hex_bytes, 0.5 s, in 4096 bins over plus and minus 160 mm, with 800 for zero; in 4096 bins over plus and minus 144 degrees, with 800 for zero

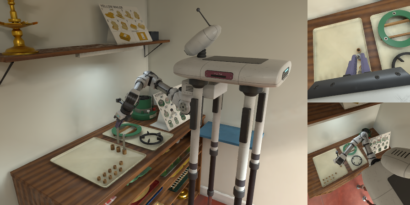R -230 573 1304, -45 85 27, 53 0 85, 13. Base. Camera 1613, -1 31 95, 100 2 0

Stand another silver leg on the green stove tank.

B1ACD984A7F380082BFFF800800800
